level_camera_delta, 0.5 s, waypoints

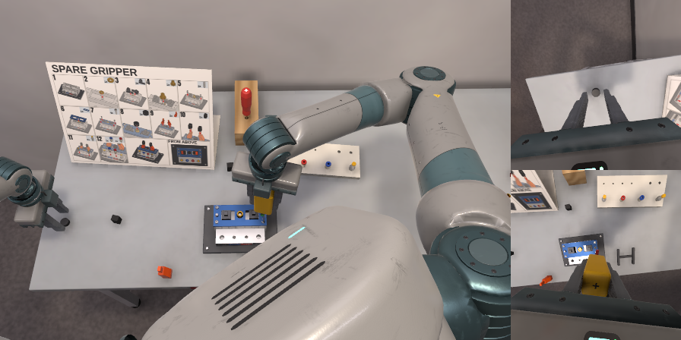R 29 842 341, 0 100 0, 97 0 -24, 42. L -508 1017 357, 0 100 0, -2 0 100, 39. Base. Camera 1053, 1 90 44, 100 -1 0

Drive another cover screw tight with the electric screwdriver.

R499495500500498500490 L500500500 B500500500
